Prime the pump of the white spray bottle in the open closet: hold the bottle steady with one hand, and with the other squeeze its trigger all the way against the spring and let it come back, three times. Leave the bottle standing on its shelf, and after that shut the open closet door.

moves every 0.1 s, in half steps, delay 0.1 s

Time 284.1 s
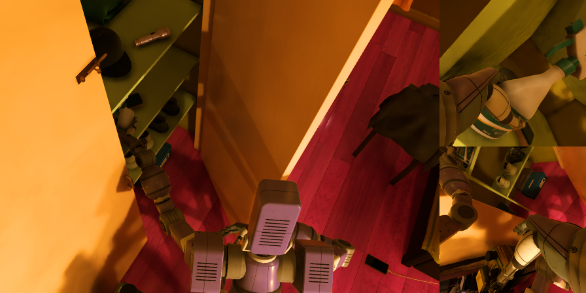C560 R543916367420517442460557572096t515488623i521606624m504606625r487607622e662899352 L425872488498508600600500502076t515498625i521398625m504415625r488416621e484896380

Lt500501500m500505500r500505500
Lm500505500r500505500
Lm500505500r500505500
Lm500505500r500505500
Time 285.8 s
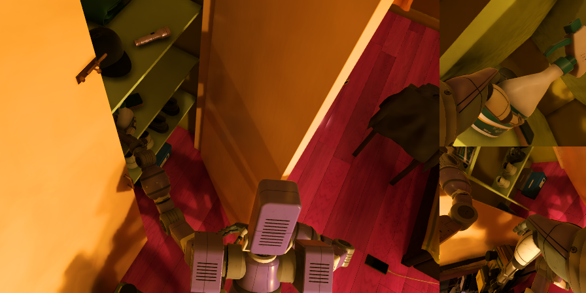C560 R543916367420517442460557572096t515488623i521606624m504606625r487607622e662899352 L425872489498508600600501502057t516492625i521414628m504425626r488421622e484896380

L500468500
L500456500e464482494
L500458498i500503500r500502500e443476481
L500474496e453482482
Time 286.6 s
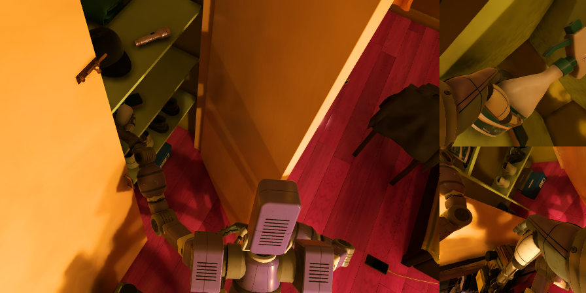C560 R543916367420517442460557572096t515488623i521606624m504606625r487607622e662899352 L425865489498508600600500502057t513491625i520414628m503424626r487420622e475893378

Rt500502501i500498501m500497500r500497500 L504496500r500501500
Rt500508501i500492501m500492500r500492500 L524496503
Rt500511501i500489501m500488500r500488500 L550494508
Rt500507500i500489500m500489500r500489500 L577494514
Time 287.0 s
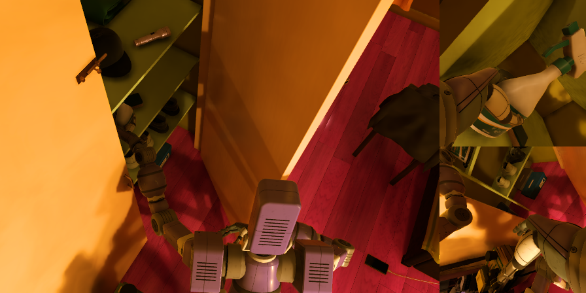C560 R543916367420518442460557572091t515494624i521599626m504601625r488601622e662899352 L427865489498508600600500502057t514491625i520414628m502424626r487420622e478894378

Rt500505500i500496500m500495500r500495500 L591492518
Rt500504500r500497500 L597492517
Rt500512501i500495501m500497500 L599494515
Rt500504500i500498500m500499500r500499500 L596500507
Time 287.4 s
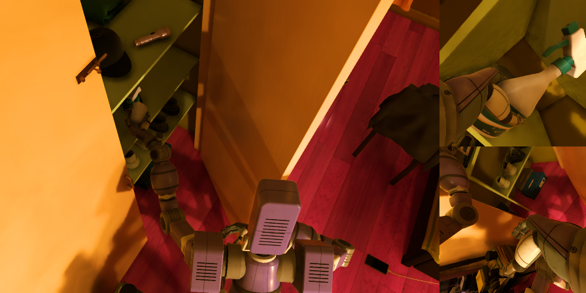C560 R543916367420517442460557572076t515501624i521593626m504593625r488592622e662899352 L446864493497508600600500503057t514491625i520414628m502424626r487420622e488897382

Rt500508500i500495500m500497500 L592508494500498500500
Rt500496499i500502499m499500500 L574524462500492500500
Rt500495500m500501500 L557540431500490500500
Rm500501500 L530550408500488500500t502474496r500499500e514560425
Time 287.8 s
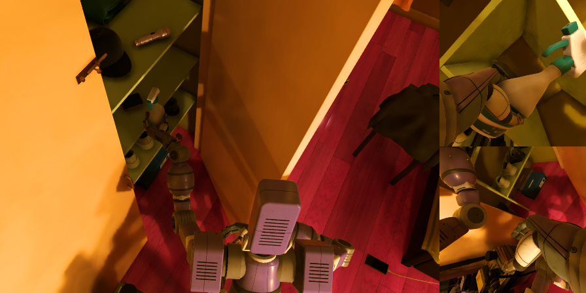C560 R543916367420517442460557572067t515508624i521589626m504591625r488592622e662899352 L462866490495508600600500505057t515491625i520414628m502424626r487421622e497902380

L517554401500486500500e504556416
L513554399500486500500e494548410
L515556401500486500500e492540408
L513554401500486500500r500501500e500536408
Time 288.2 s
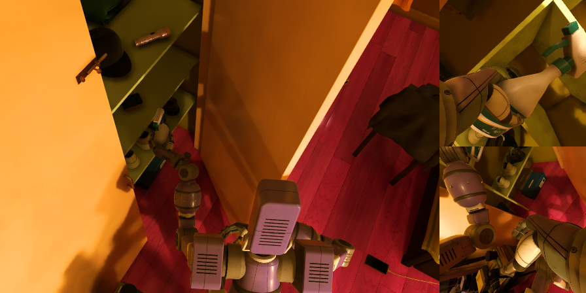C560 R543916367420517442460557572074t515502625i521591625m504592625r488592622e662899352 L466878471486508599599500514057t514491625i520414628m502424626r487420622e499914364

R500498500 L513556401498486500500e498528406
R506492504502504506500 L513556397498486500500e493522402
R514484509504508510500 L511554399500486500500e501516402
R523476515505514516500 L513556399500486500500e497510404
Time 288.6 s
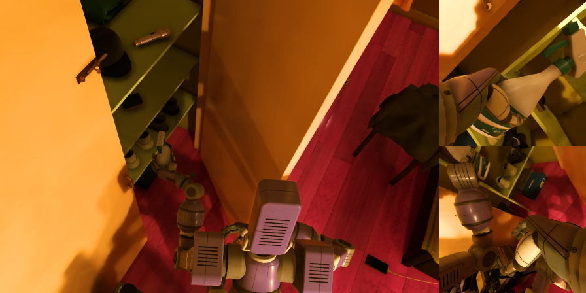C560 R543915368420517443460556573074t515502625i521591625m504592625r488592622e662898351 L469889450476508597597500524057t514491625i520414628m502424626r487420622e498920344

R527468519507518520500 L513558399500486500500e491502404
R529466521507518522500 L511556399500484500500e500498408
R529464523509518524500 L511556401500482500500e500494416
R523462525509520526500 L513560399498480500500e498490422
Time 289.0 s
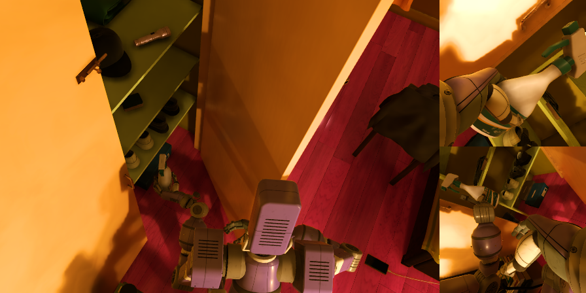C560 R548909372412509453462548579074t515502625i521591625m504592625r488592622e669895345 L471901430467508594594499533057t514491625i520414628m502424626r487420622e498921325

R511462523511520523500 L511558403498478502500e503488430
R493460526515516519500 L511560403498476500500e499484440
R475462525517512517500 L511562401500474500500e502486448
R447470523518506509500 L510562405500472500500e498488462
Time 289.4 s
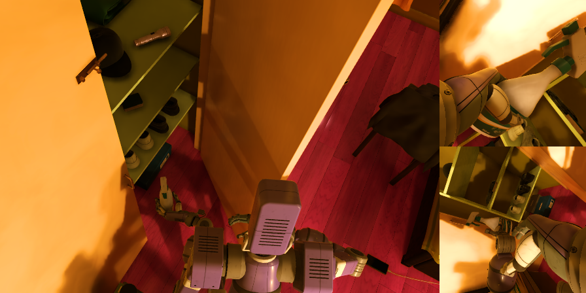C560 R550901377406498465466534588074t515502625i521591625m504592625r488592622e670894341 L474913410453508588588500547057t514491625i520414628m502424626r487420622e498919310

R425478518518500499500 L510564405498470500500e512492467
R410488512518496489500 L508560410498468500500e529494471
R406496506515492485500 L508558416498468500500e541496474
R406500504513490483500 L505544436498474500500
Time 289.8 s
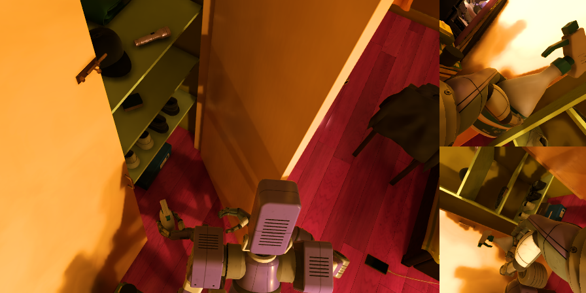C560 R536896381406501465466523591074t515502625i521591625m504592625r488592622e654908343 L475926390436508577577499564057t514491625i520414628m502424626r487420622e501917302

R404502503513488481500 L504530456500482500500
R406502502515488481500 L501514478
R406500500515488481500
R406502502513488481500
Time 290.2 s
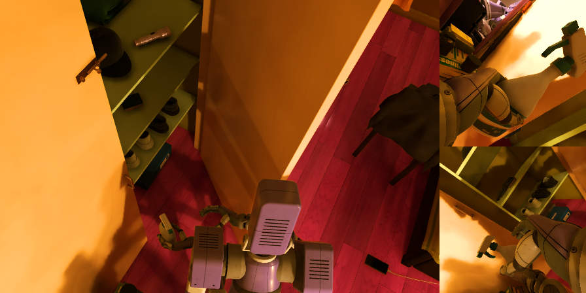C560 R516897382410516458461518590074t515502625i521591625m504592625r488592622e634915353 L476933380427508568568499574057t514491625i520414628m502424626r487420622e506916299

R410502502513490483500
R416502502513490483500
R426500500511492485500
R444500501508494490500
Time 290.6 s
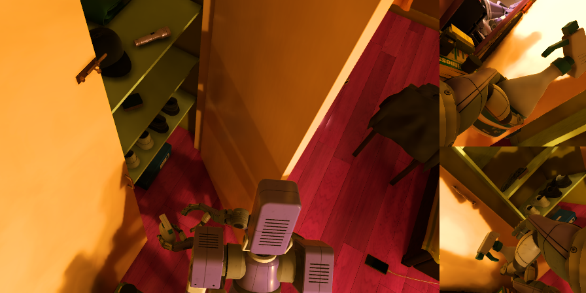C560 R498898382417531454456515589074t515502625i521591625m504592625r488592622e614913364 L476933380427508568568499574057t514491625i520414628m502424626r487420622e506916299

R458500500506496492500
R478500501504498496500
hold
R502502500500500500500
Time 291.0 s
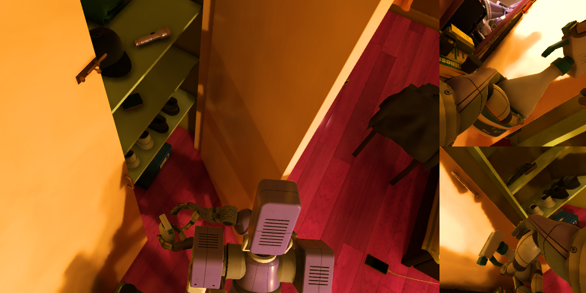C560 R489899382421538452454513588074t515502625i521591625m504592625r488592622e605910368 L476933380427508568568499574057t514491625i520414628m502424626r487420622e506916299

hold
R498502498
R486508491500504500500e490502496
R471516481500508500500e482502495
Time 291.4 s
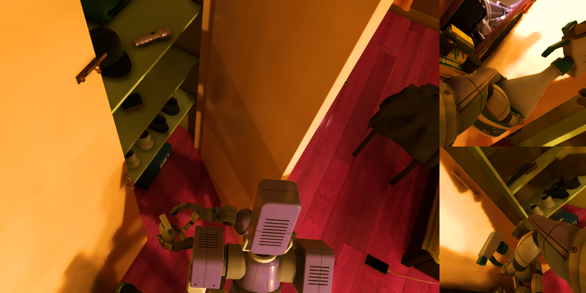C560 R488899382421538452454513588074t515502625i521591625m504592625r488592622e605910368 L476933380427508568568500574057t514491625i520414628m502424626r487420622e506916299

R465520476502508500500e478500495
R463518478502506500500e476496499
R469516483500504500500e480492509
R473512485e485490515
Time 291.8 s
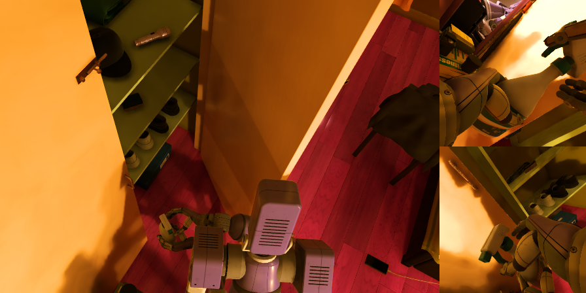C560 R480903377418538457458513590074t515502625i521592625m504592625r488592622e600910368 L476933380427508568568500574057t514491625i520414628m502424626r487420622e506916299

R486508491e492492510
Re496496504
hold
hold
R502498502t500505500i500493500m500494500r500495500e502494508
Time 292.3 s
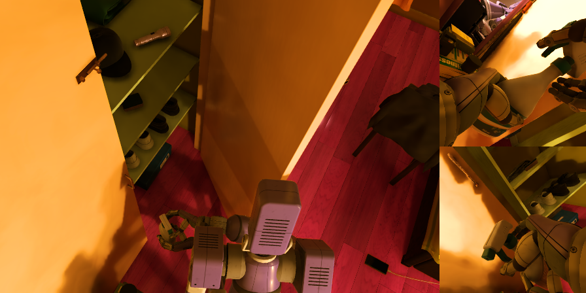C560 R478904376418538457459513590074t515502625i521592625m504592625r488592622e599909369 L476933380427508568568500574057t514491625i520414628m502424626r487420622e506916299

R502498504t500511500i500488500m500489500r500489500e505490514
R500498506t500511500i500487500m500488500r500488500e505488518 Li499501500m503519494r500499500
Rt500501500i500488500m500488500r500488500e503488518
R498500504t500504500i500498500m500500499r500495500e503488518
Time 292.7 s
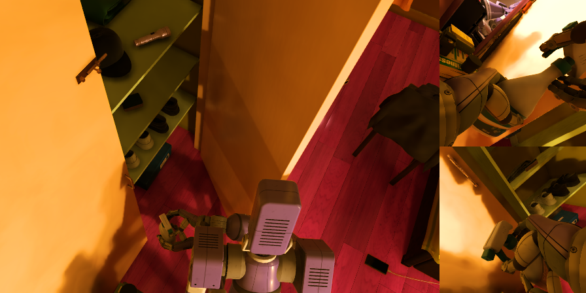C560 R478904377418538457458513590058t515508625i521581625m504581626r488581622e600907372 L476933380427508568568500574057t514491625i520414628m503424626r487420622e506916299

R498500504t502518498i500495499m500500499r500499500e501488516 Lr500501500
R498500504t503533496i500491499m500498499r500498500e501486516
R498500504t503532495i499486498m500493499r500496499e501486516
Rt502527494i499480496m500487498r500494499e501486516
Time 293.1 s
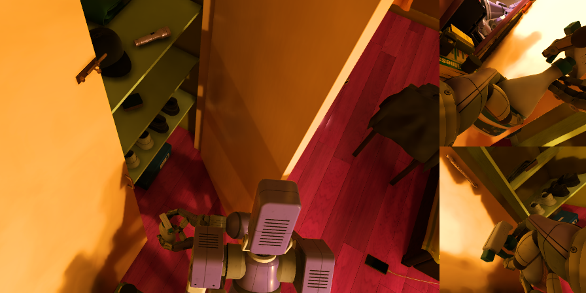C560 R478904378418538457459513590044t515519624i521578625m504579625r488578622e600905375 L476933380427508567568500574057t513491625i519414628m504424626r487420622e506916299

R498500502i499477496m500486498r500493499
Rt503525493e500490510
Rt503528493i500481496m501490498 Lt505474497
Rt504530492r500495499
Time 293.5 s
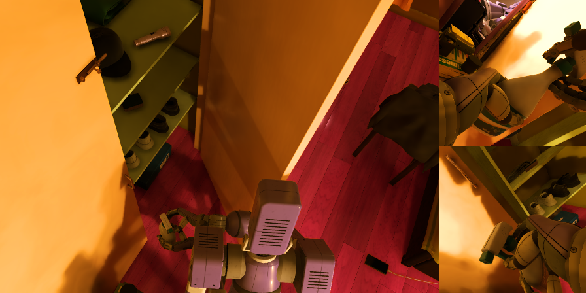C560 R478904378418538457459513590042t514517624i521574625m504575625r487575621e600902378 L476933380427508567568500574057t514491625i519414628m504424626r487420622e506916299

hold
hold
hold
R500500500
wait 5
Rt504523495i499487497m500494499r500497500
Rt504517497i499490498m500495499r500498500
Rt503514498i499492499m500496500
Rt503511498i500493499m500497499 Li501501500r500499500
Rt503510499
Ri500493499r500498500
Rt503514498i499492498 Lr500502500
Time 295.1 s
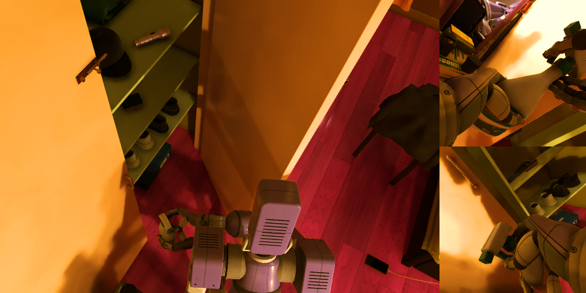C560 R478904378418538457459513590044t515515624i521574626m504575625r488575622e600902378 L476933380427508567568500574057t514491625i520414628m504424626r487420622e506916299

Rt503517497i499491498m500496499
Rt503518497r500498500
R502498498t502509499i500495499m500498499r500499500 Lr500499500
R504498496t500499500i501500500m500499500r500499500
R504500494t500498500i500501500m500501500r500501500
R504500492t501499500i500501500m500502500r500502500 Lm500519494r500501500
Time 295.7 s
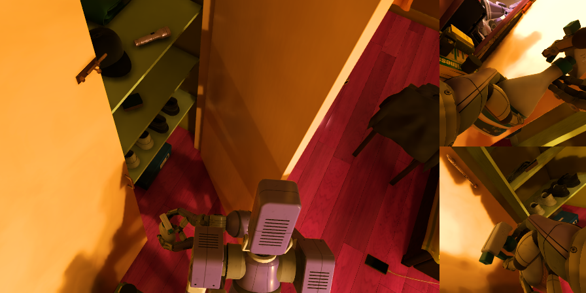C560 R478904378418538457459513590049t514512624i521576625m504576625r488576622e600902378 L476933380427508568568500574057t515491625i520414628m504424626r487420622e506916299

R504500492t501502500i500501500m500502500r500502500
R504500492t501502500i500501500m500501500r500502500
Rt502498500i500508500m500507500r500508500
R502500498t502497500i499511500m500510500r500510500
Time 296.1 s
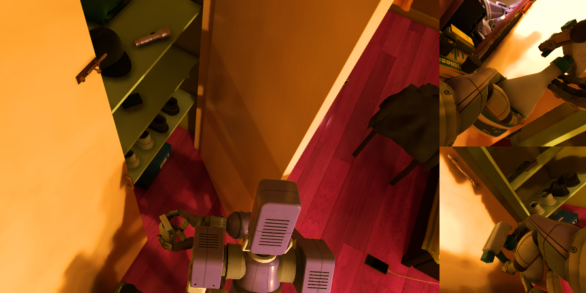C560 R479904376418538457458513590059t514507624i521580626m504581625r488580622e601903377 L476933380427508568568500574057t515491625i520414628m503424626r487420622e506916299

Ri499510499m500509499r500510499 Lr500499500
Ri500503500m500503500r500503499
Rt500501500i500499500m500499500
Rt500507500i500494500m500494500r500494500 Lt502474497i501501501r500501500
R500500502t500513500i500489500m500489500r500489500
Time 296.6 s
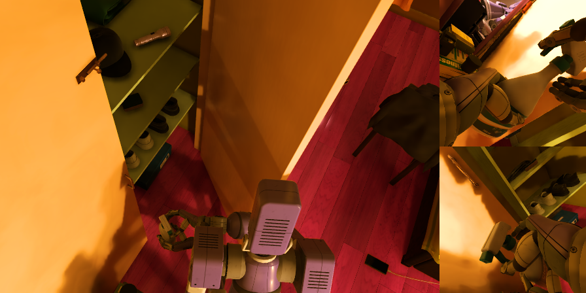C560 R479904376418538457458513590070t515504624i521589625m504589625r488589621e601903377 L476933380427508568568500574057t515491625i520414628m503424626r487420622e506916299

R498500504t500507500i500488500m500488500r500487500
R498500504t499500500i500496500m500496500r500492500 Lr500499500
R498500502t501511500i500497500m500501500r500499500
R498500502t502526497i500493499m500499499r500499500
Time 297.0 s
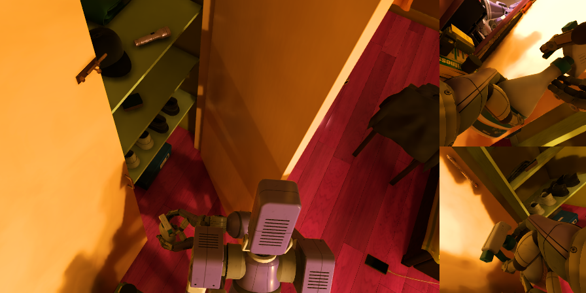C560 R478904377418538457459513590057t515508624i521580625m504580625r488578621e601903377 L476933380427508568568499574058t514492625i521411628m502425626r487420622e506916299

R498500504t503535493i500487498m500495498r500497500 Li500504500m502517495r500501500
R498498504t502526494i500486498m500493498r500495500
R498498502t502524494i500479496m500486498r500494499
R498498502i499478496r500493499 Lt504473496i499500500r500499500
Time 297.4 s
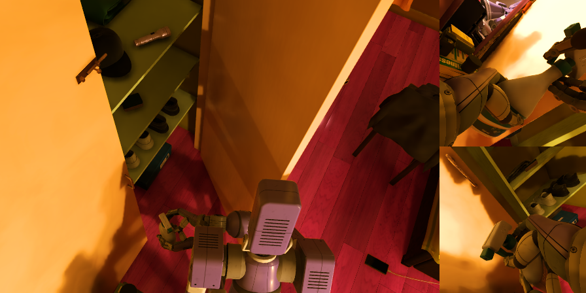C560 R478904378418538457459513590043t515521624i521579625m504579624r488578622e601902378 L476933380427508567568500574057t513491625i521414628m503425626r487421622e506916299

R498498502t502526493
Rt503528492i499482496m500490498
Lr500501500
hold
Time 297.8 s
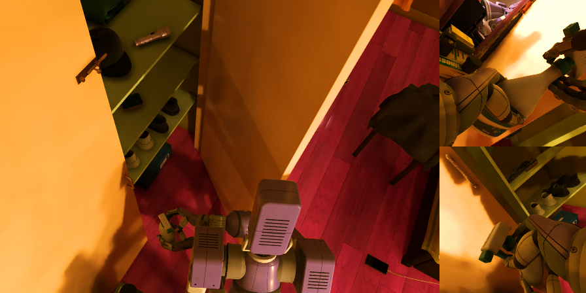C560 R478904378418538457459513590042t515519624i520576625m504576625r487575621e600902378 L476933380427509567568500574057t514491625i520413628m503424626r487420622e506916299

hold
R502500498t502515497i500491499m500496499r500498500 Li500502500r500499500
R504500496t500500501i500499500m500499500r500501500
R504500494t500499500i500501500m500501500
R504500492t500499500i500502500m500502500r500502500 Lm502519494r500501500
R504500492t501502499i500501500m500501500r500502500
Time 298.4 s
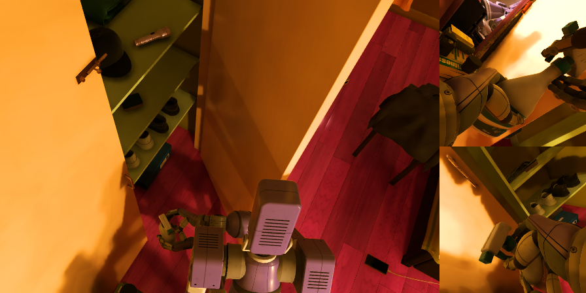C560 R478904378418538457459513590050t514513625i520578625m504578625r487576621e601902378 L476933380427509567568500574057t514491625i520414628m503424626r487420622e506916299

R504500494t501503500i500501500m500501500r500502500
R502500496t502497500i500507500m500507500r500508500 Lr500499500
Rt502495500i501510500m500511500r500511500
Rt502495500i501510500m500510500
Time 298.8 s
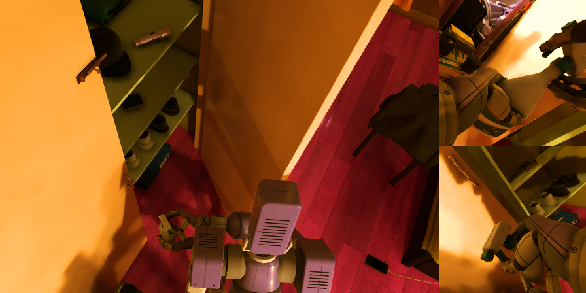C560 R479904377418538457458513590059t514509625i520583625m504583625r487581621e601903377 L476933380427508568568499574057t515491625i520414628m503424626r487420622e506916299

Ri501502500m500503500r500503500 Lr500501500
Rt500503500i500497500m500496500r500496500
R500500502t500510500i500490500m500490500r500490500
Rt500512500i500489500m500488500r500488500 Lr500499500
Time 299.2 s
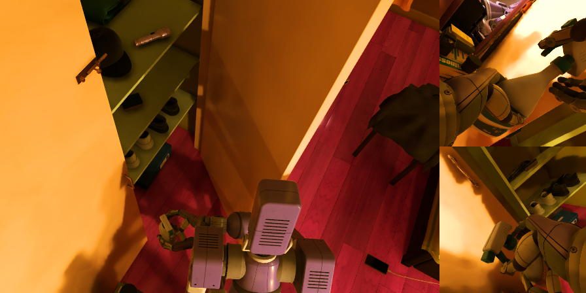C560 R479904376418538457458513590070t515505625i521589626m504590625r488588621e601903377 L476933380427508568568499574057t515491625i520414628m503424626r487420622e506916299

R498500504t500498500i500489500m500488500r500488500
R498500504t499500500i500501500m501500500r500499500
R498500504t501514499i500498499m500501499r500499500 Lr500501500
Rt502531497i500491499m500500499r500499500
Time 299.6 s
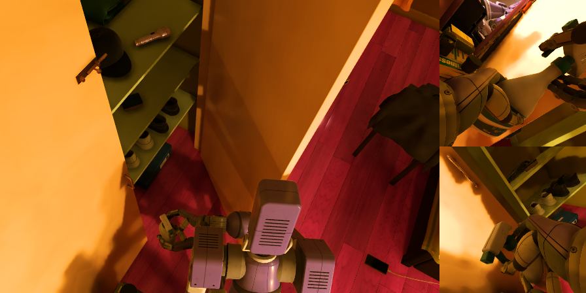C560 R478904377418538457458513590060t515504624i521579626m504579626r487578622e601903377 L476933380427508568568500574057t514491625i520414628m503424626r487420622e506916299

R498500504t502533495i499484498m500492499r500495499
R498498504t501524495i499484497m500491498r500493499
R498498504t502525493i499478495m500487498r500492499
R498498504r501492499
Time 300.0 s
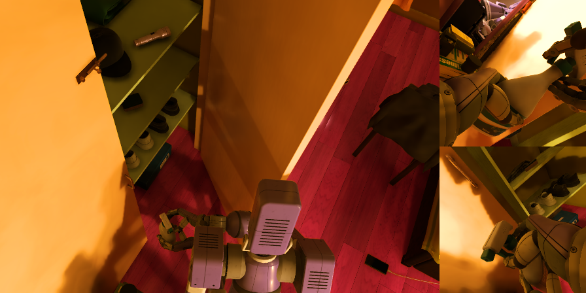C560 R478904378418538457459513590043t515519624i520577625m504578625r487578621e600902378 L476933380427508567568500574057t513491625i521414628m503424626r487420622e506916299

Rt503527493i500480496r501492499
Ri500482496m500492498
Rt503530492i500483496
hold
Lt505474496i499501500r500499500
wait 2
Lr500501499
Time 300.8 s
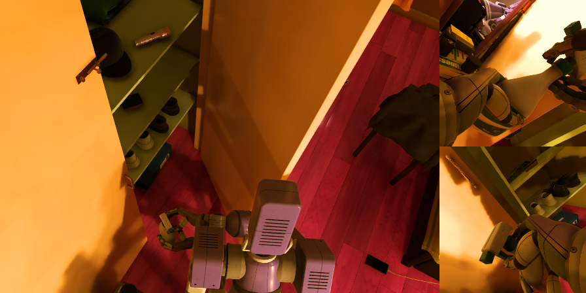C560 R478904378418538457458513590042t514517624i520574625m503575625r488575621e600902378 L476933380427509568568500574057t514491625i520414628m504424626r487419622e506916299

R502498498
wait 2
R500498500
Rt502515497i500491498m500496499r500497500
R502498496t499500500i500499500m500499500r500500501
R504498494t500499500i500501500m500501500r500501500
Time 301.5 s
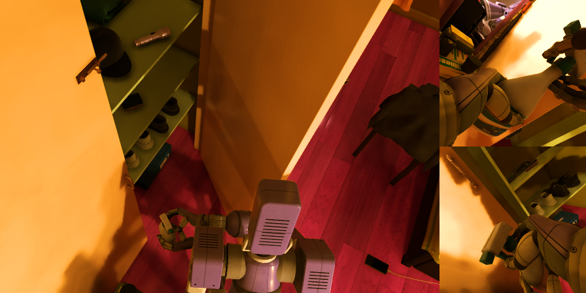C560 R478904378418538457458513590043t514516624i520574625m503575625r488575621e600902378 L476933380427509567568500574057t514491625i520414628m504424626r487420621e506916299

R506500494t501500500i500502500m500502500r500502500
R506500494t501502500i500501500m500502500r500502499
R504500494t501503500i500501500m500501500r500502500
R504500494t502498500i500507500m500507500r500508500
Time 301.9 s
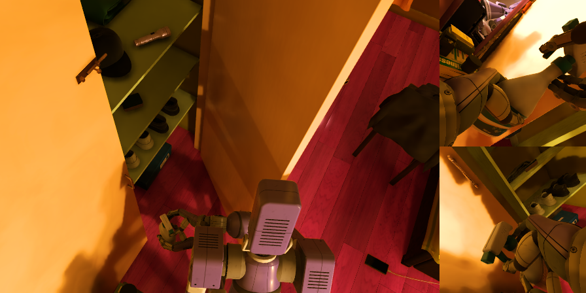C560 R479904377418538457458513590055t512509624i520578625m503579625r488579621e601903377 L476933380427508568568500574057t515491625i520414628m504424626r487420621e506916299

Rt503496500i500511500m501511500r500511500
Rt503497500i500511500m501511500r500512499
Ri500504500m500504500r500504500
Rt500501500i500499500m500498500r500499500
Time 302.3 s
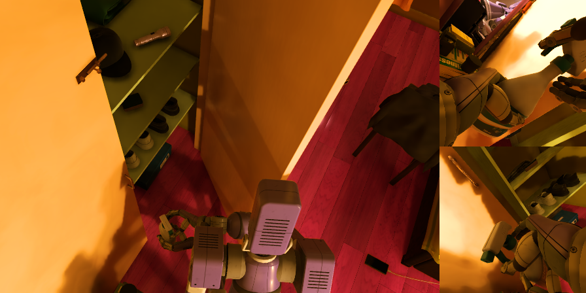C560 R479904376418538457458513590071t515504624i521590625m504591625r488591621e601903377 L476933380427508568568500574057t516491625i519414628m504424626r487420621e506916299

E508498
Rr500498500 E530491
E562481
Lt502474496i501501500 E597470
E625461
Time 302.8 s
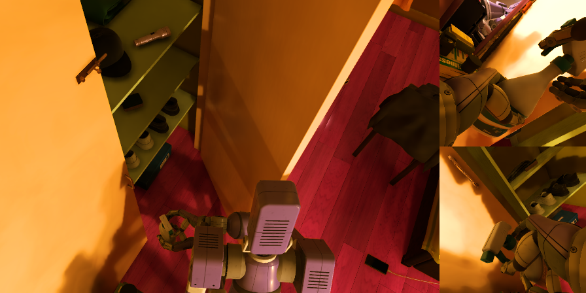C560 R479904376418538457458513590068t515505624i520588625m504588625r488589621e601903377 L476933380427508568568500574057t516491625i519414628m504424626r487420621e506916299

E639456
E639456
E624461
E595471
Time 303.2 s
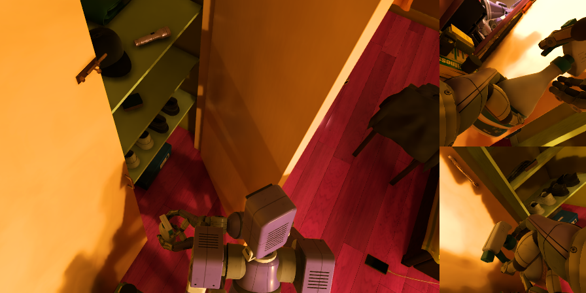C560 R479904376418538457458513590068t515505624i520588625m504588625r488588621e601903377 L476933380427508568568500574057t515491625i520414628m504424626r487420621e506916299

E558482
hold
hold
hold
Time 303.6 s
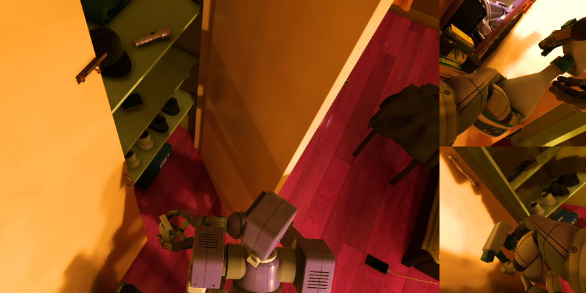C560 R479904376418538457458513590068t515505624i520588625m504588625r488588621e601903377 L476933380427508568568500574057t515491625i520414628m504424626r487420621e506916299

hold
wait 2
R516492508t500497500i501503500m500503500r500503500
R535484519 Lt501474496
R554476527i500502500
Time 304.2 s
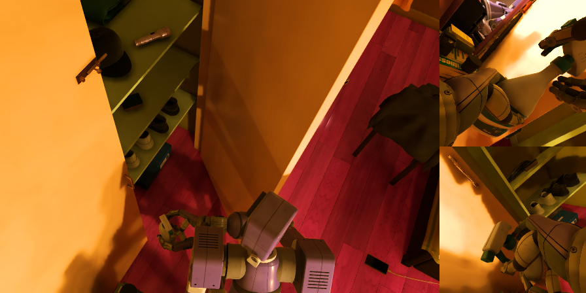C560 R480904377418538457459513590069t515505624i521589626m504589625r488589621e602903377 L476933380427508568568499574057t515491625i520414628m504424626r487420621e506916299

R561474526500502503500r500501500
R579478520495504514500
R595484512491506525500
R603492506489508531500e610542427 Lr500502500
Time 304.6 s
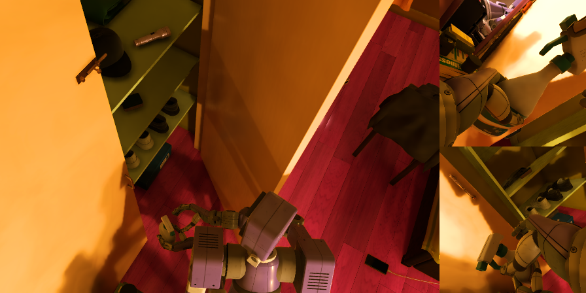C560 R495898382415532458460513591073t515503624i521591625m504591625r488591621e621903377 L476933380427508568568499574056t514491625i520414628m504424626r487420621e506916299

R602492504490508533500e601548402
R602494502489508534500e595540391 Lt503475497i500503501r500501500
R605494502489508534500e592520396 L501494502
R604496500489510534500e591498409 L501482514499502498500t502473496i500504500m501522494r501504500
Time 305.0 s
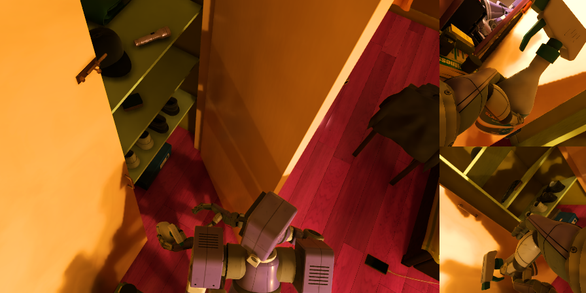C560 R513896383409512461462511592073t515502624i521591625m504591625r488591621e636910362 L476933380427508568568499574055t515490625i520415628m503424626r487420621e506916299

R606498499490510536500e597472433 L502468532499506498500i500505498
R604504493494510535500e599450458 L502452552500512500500
R607510488497510535500e596438474 L501438567500514500500t500474496m502523493r500504500
R604514480500510533500e581438478 L502428577500518500500
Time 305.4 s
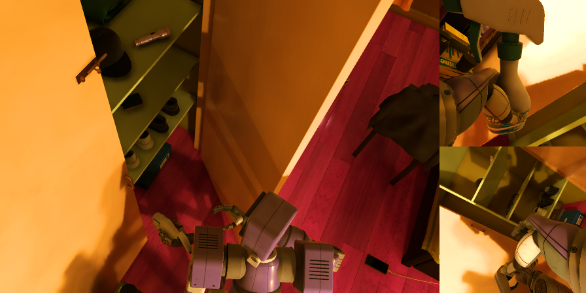C560 R535894383406487468467508594073t515502624i521591625m504591625r488591621e656905347 L476928386430509570571500571051t516489625i520421627m502424627r488421622e505917302

R603518473503510533500 L502422584500518500500
R600526468507510532500 L503420586500520500500
R595532462510510530500 L501422586500520500500e481510567
R591536457515510529500 L499422587500520500500e478508573
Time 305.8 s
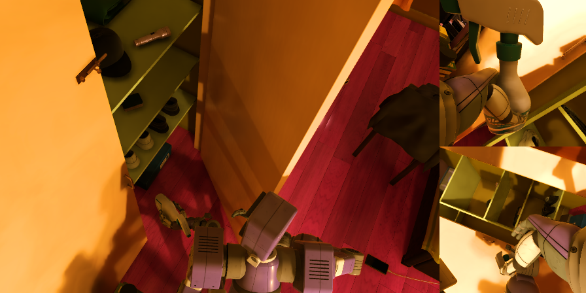C560 R556897379409467475474499596073t515502624i521591625m504591625r488591621e670894341 L477913403439509579579500562051t516489625i520421627m502424627r487422622e502920313

R586540451518512527500 L497426588500520500500e482506577
R579542452518510524500 L496430589500520500500e483502579
R570540453519510521500 L493432592500520500500e482496582
R553532464515508516500 L491432596500520500500t499473495m502523492r500504499e481490586
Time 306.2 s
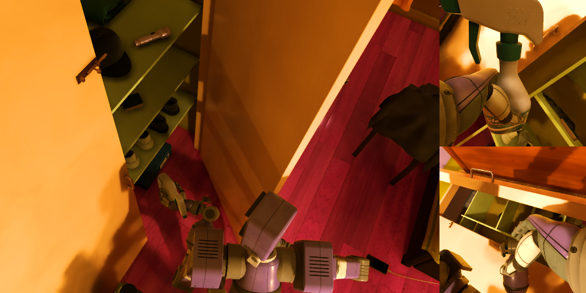C560 R575904370414454478484484597073t515502624i521591625m504591625r488591621e674892334 L476898422450509586587500550051t516489625i520421627m502424627r487422622e499921329

R535524473510504513500 L488436598500520500500
R515512486 L486442597500520500500
L483444599500522500500
L482450600500520500500
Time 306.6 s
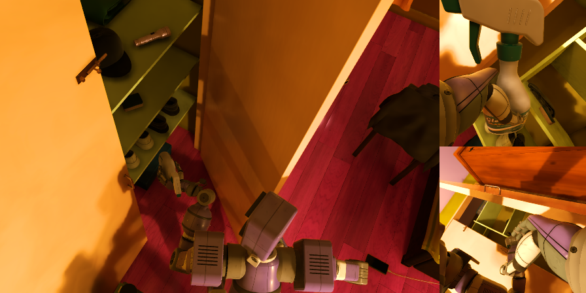C560 R583909365418448478490475596073t515502624i521591625m504591625r488591621e672894331 L474885442463508592593500538051t515489625i520421627m502424627r487422622e495919347

L477450604500520500500e472464578
L475454605500522500500
L473456602500522500500
R502500499 L473458602499520498500
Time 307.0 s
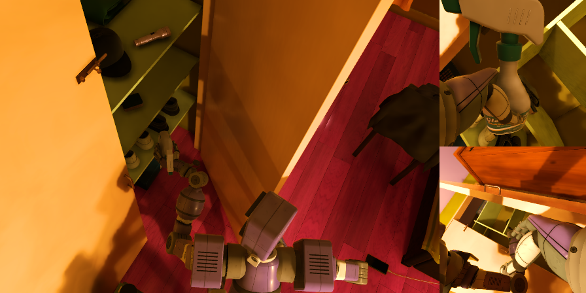C560 R583909365418448478490475596073t515502624i521591625m504591625r488591621e672894331 L471876464476508597597500524051t515489625i520421627m502424627r487422622e490912362

L469460600499520498500
L458460593500520500500
L443466577500516500500
L428474554499512498500
